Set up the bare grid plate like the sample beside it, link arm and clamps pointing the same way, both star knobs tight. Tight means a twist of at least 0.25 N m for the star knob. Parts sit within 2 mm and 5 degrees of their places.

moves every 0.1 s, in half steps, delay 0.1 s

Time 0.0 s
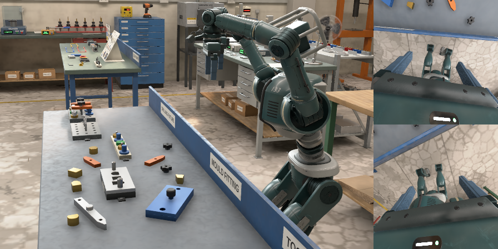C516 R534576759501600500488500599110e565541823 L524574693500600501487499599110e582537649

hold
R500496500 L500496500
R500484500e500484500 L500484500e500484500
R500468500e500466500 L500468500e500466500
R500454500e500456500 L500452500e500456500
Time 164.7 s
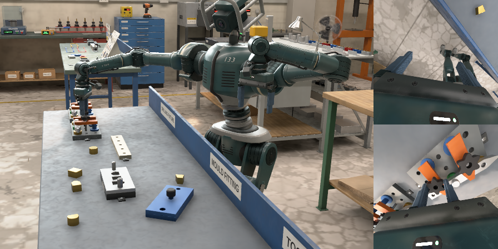C516 R379642804500600502475502403038e441578843 L560594646499600500428499570110e631559658

R500500500496612501500
R500500500496610501500e502492503 Le501500502
R500500500496610501500 Le499506498
R500500500496610501500
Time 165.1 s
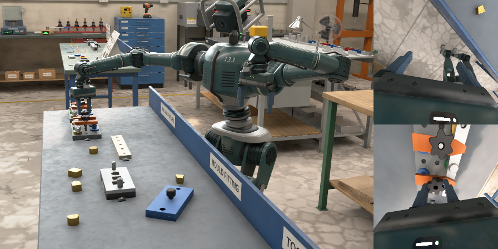C516 R379642803501600502413501451038e441578842 L560594646499600500428499570110e631559658

R500500500497610502500
R500500500497610502500
R500500500497586502500
R500500500497544502500
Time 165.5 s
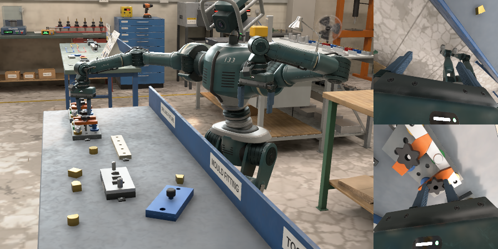C516 R379642803501600501407500537038e441578842 L560594646500600500428500570110e631560658

hold
R500500500497502502500
hold
hold
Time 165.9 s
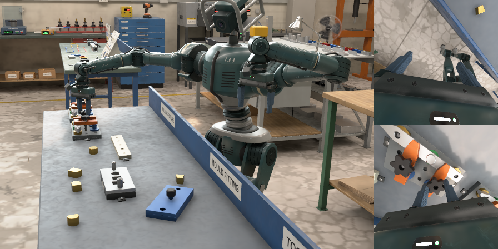C516 R379642803501600501412500547038e441578842 L560594646500600500428499570110e631560658

R500500500497498502513
hold
hold
R500500500498500501500
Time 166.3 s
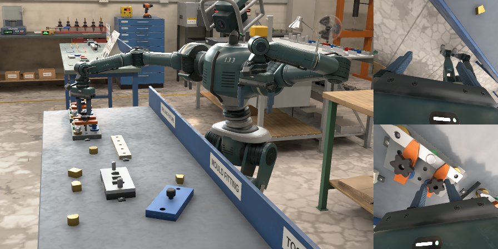C516 R379642804501600500412500547049e441578843 L560594646499600500428499570110e631560658

R500500500500476500500
R500500500501434502500
R500500500501402502500
R500500500501392502500
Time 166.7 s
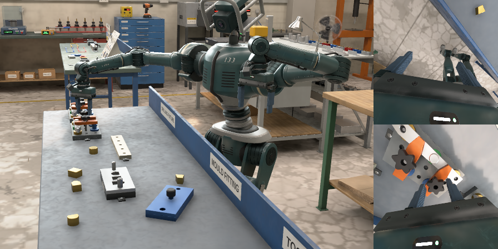C516 R379643804500600500404500527051e441578843 L560594646499600500428499570110e631560658

R500500500501388502500
R500500500501388502500
R500500500500388500500
R500500500500390500500
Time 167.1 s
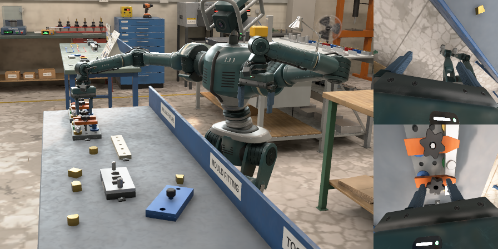C516 R379642804500600500414500449051e442578843 L560594646499600500428499570110e631560658

R499500498501390502500
R500500500501390502500
R500500500501388502500e499494503
R500500500501390502500
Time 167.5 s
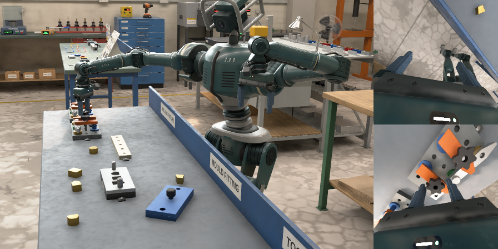C516 R379642803500600500477500403051e441579843 L560594646499600500428499570110e631560658

R500500500498390501500
R500500500500390500500
R498500501501388502500
R500500500501390502500
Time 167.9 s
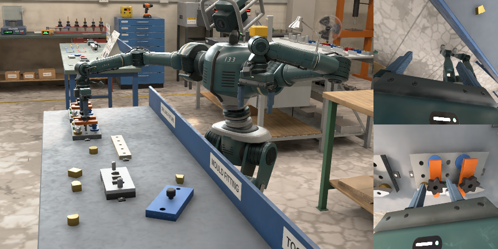C516 R379642804500600500554500416051e442578843 L560594646499600500428499570110e631560658

R500500500501390502500
R500500500501390502500
R500500500501388502500
R500500500500390500500
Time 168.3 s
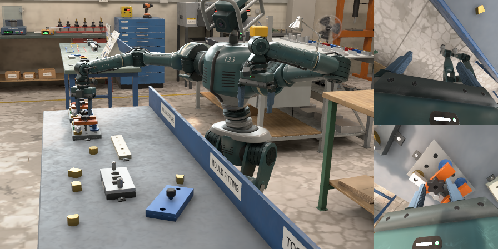C516 R379642803500600500598500481051e442578843 L560594646499600500428499570110e631560658

R500500500500390500500
R500500500501390502500
R500500500501390502500e499494503
R500500500501390502500
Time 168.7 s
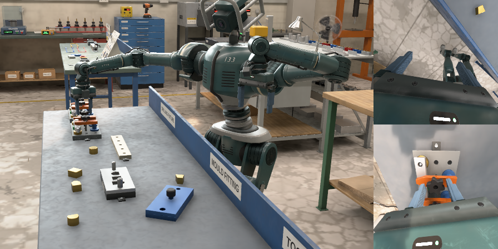C516 R379642803500600500582500557051e442579843 L560594646499600500428499570110e631560658

R500500500500388500500
R500500500500388500500
R500500500501414502500
R500500500501458502500
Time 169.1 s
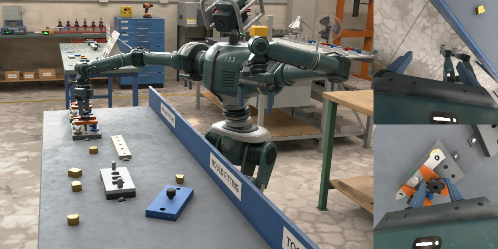C516 R379642803500600500515500599051e442578843 L560594646499600500428499570110e631560658

R500500500500488500500
hold
hold
R500500500500502500477
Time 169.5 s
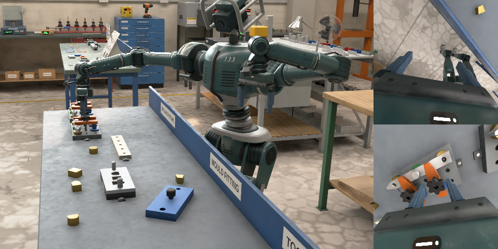C516 R379642803500600500496500600051e442578843 L560594646499600500428499570110e631560658

hold
hold
hold
hold
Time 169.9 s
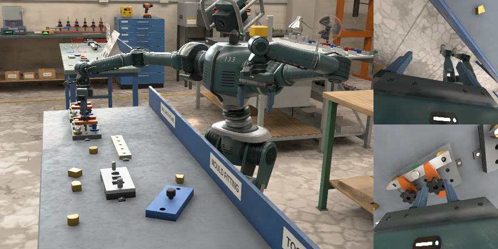C516 R379642804500600500497500600038e442578843 L560594646499600500428499570110e631560658

hold
R500500500500524500500
R500500500500566500500
R500500500499598498500
R500500500499608498500
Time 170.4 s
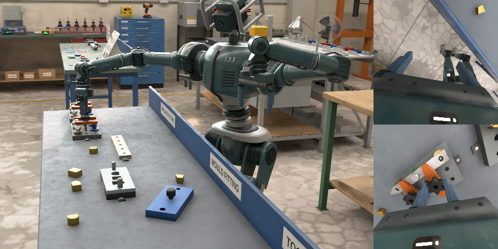C516 R379642804500600500518500598038e442578843 L560594646499600500428499570110e631560658

R500500500499610498500
R500500500498612497500
R500500500496612498500
R500500500496612498500
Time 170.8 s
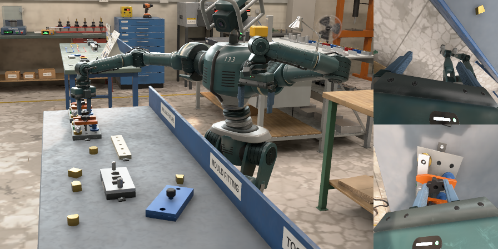C516 R379642804499600501583500556038e442578843 L560594646499600500428499570110e631560658

R500500500496610498500
R500500500496610498500
R500500500496610498500
R500500500494612499500
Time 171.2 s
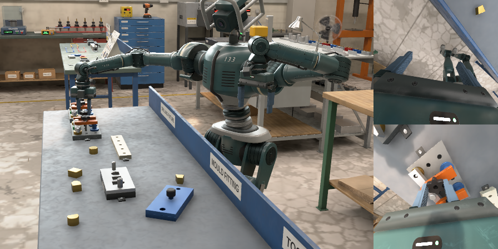C516 R379643804500600502598501479038e441579843 L560594646499600500428499570110e631560658

R500500500494612499500
R500500500494610499500
R500500500497610499500e499494503
R500500500497612499500
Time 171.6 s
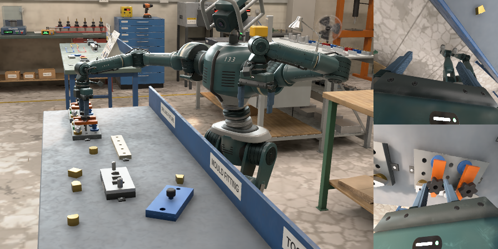C516 R379643804500600502553501415038e441579843 L560594646499600500428499570110e631560658

R500500500496612501500
R500500500496612501500
R500500500496610501500
R500500500496610501500
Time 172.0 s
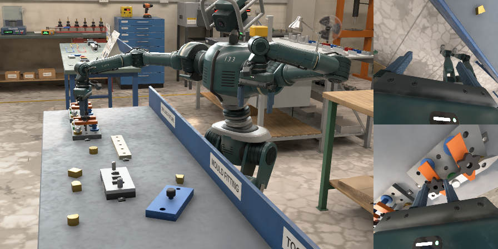C516 R379643804500600502475502403038e441579843 L560594646500600500428499570110e631560658

R500500500496610501500
R500500500496612501500
R500500500496612501500
R500500500497610502500
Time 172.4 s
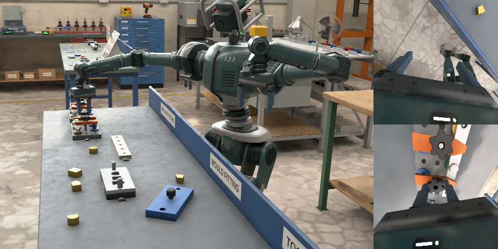C516 R379643804501600502413502451038e441579842 L560594646500600500428499570110e631560658

R500500500497610502500
R500500500497610502500
R500500500497586502500e503492508
R500500500497544502500
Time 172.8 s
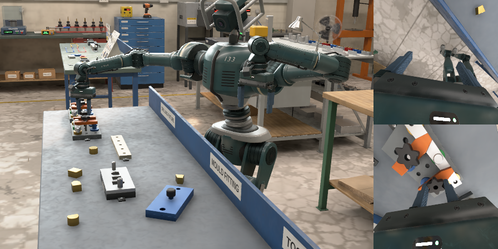C516 R379643804501600501404501529038e441579842 L560594646500600500428499570110e631560658

hold
hold
hold
R500500500498500504513
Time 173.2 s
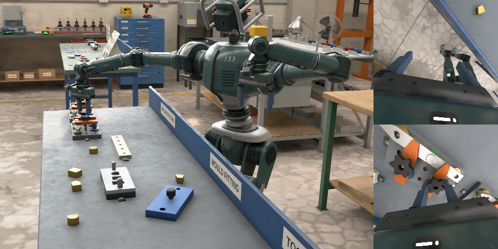C516 R379643804501600501412501547038e441578842 L560594646500600500428499570110e631559658

hold
hold
hold
R500500500500476500500
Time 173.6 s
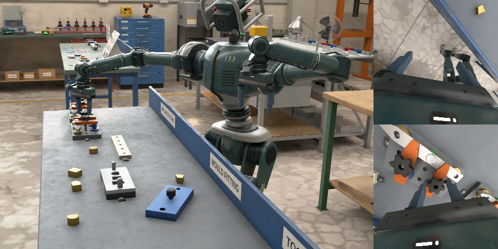C516 R379643804500600500412500547051e441578843 L560594646499600500428499570110e631559658

R500500500500432500500
R500500500500400500500
R500500500501392502500
R499500498501390502500
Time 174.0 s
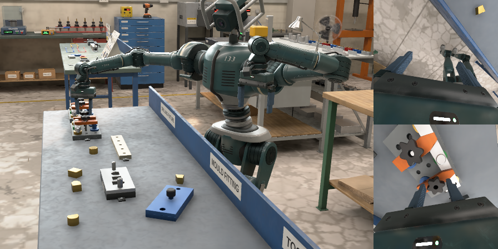C516 R379643804500600500400500498051e441578843 L560594646499600500428499570110e631559658

R500500500501388502500
R500500500500390500500
R500500500500390500500
R500500500499390503500
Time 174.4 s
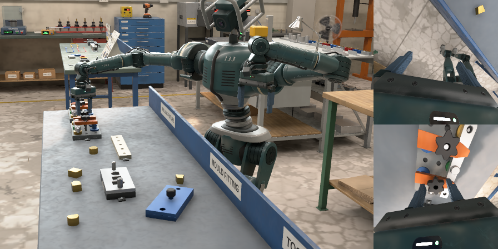C516 R379643804500600500432500426051e441579843 L560594646499600500428499570110e631559658

R500500500499390503500
R500500500501390502500
R500500500501388502500
R500500500501388502500
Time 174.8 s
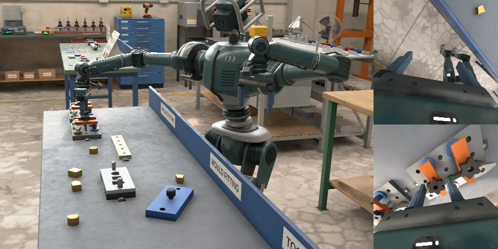C516 R379643803500600500506500400051e442579843 L560594646499600500428499570110e631559658

R500500500501390502500e498494501
R500500500501390502500
R500500500500388500500
R500500500500390500500
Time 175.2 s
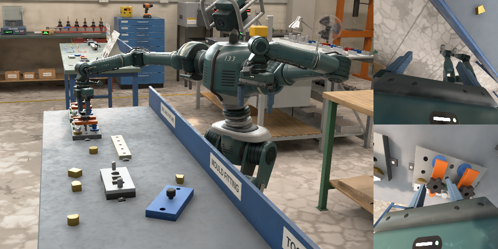C516 R379643803500600500576500435051e442578843 L560594646499600500428499570110e631559658

R500500500501390502500
R500500500501388502500
R500500500501388502500
R500500500501390502500
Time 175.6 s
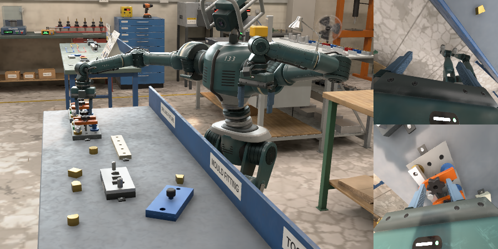C516 R379643804500600500599500511051e442579843 L560594646499600500428499570110e632559658

R500500500501390502500
R500500500500390500500
R500500500500390500500
R500500500501388502500
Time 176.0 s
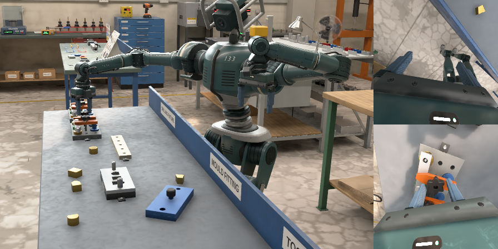C516 R379643803500600500562500579051e442579843 L560594646499600500428499570110e632559658

R500500500501388502500
R500500500501414502500
R500500500500458500500
R500500500500488500500
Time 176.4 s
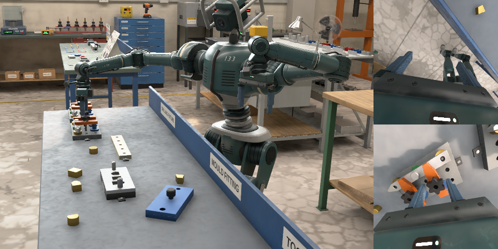C516 R379643803500600500498500600051e442579843 L560594646499600500428499570110e632559658

hold
hold
R500500500500500500477
hold
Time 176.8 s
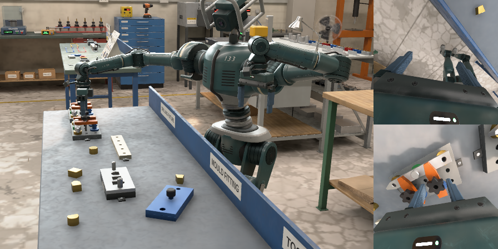C516 R379643803500600500496500600049e442579843 L560594646499600500428499570110e632559658

hold
hold
hold
hold
R500500500500526500500
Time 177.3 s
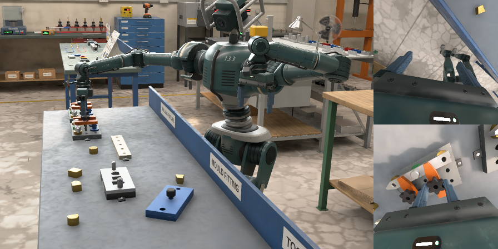C516 R379643804500600500496500600038e442579843 L560594646499600500428499570110e631559658

R500500500499568498500
R500500500499600498500
R500500500499610498500
R500500500499612498500
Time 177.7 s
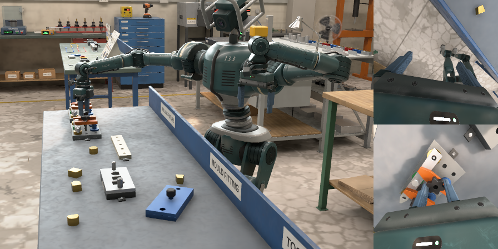C516 R379643803499600501546500589038e442579843 L560594646499600500428499570110e632559658

R500500500498612497500
R500500500496614498500
R500500500496612498500
R500500500496612498500
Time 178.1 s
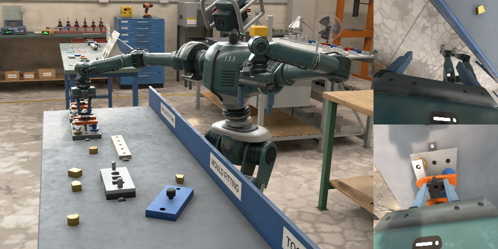C516 R379643803500600501596500527038e442580843 L560594646499600500428499570110e632559658

R500500500496612498500
R500500500497614499500
R500500500497614499500
R500500500497612499500
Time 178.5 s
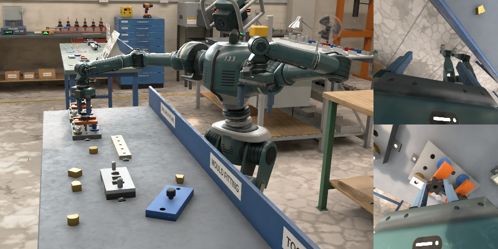C516 R379643803500600502585501448038e441580843 L560594646500600500428499570110e632559658

R500500500496614501500
R500500500496614501500
R500500500496612501500
R502500499496612501500e502492506
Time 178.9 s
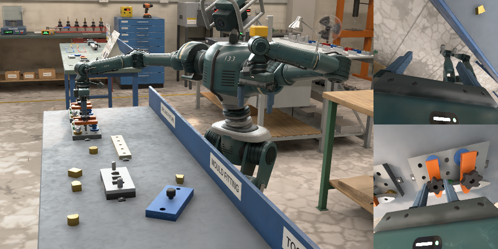C516 R379643804500600502520502402038e441580843 L560594646500600500428499570110e632559658

R502500499496614501500
R502500499496614501500
R502500499496612501500
R502500499496612501500
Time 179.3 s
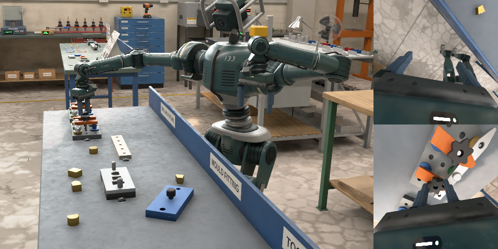C516 R379643804500600502442502419038e441580843 L560594646500600500428500570110e631559658

R502500499496612501500
R502500499496588501500
R502500499497546502500
R502500499497516502500
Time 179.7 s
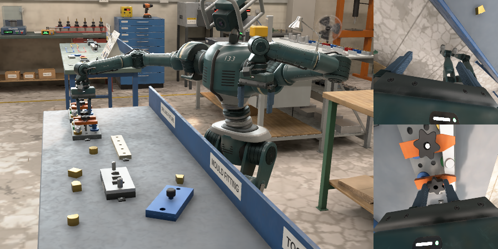C516 R379643804501600502404501473038e441580842 L560594646500600500428500570110e632559658

hold
hold
R502500499497504502522
hold
R500500500
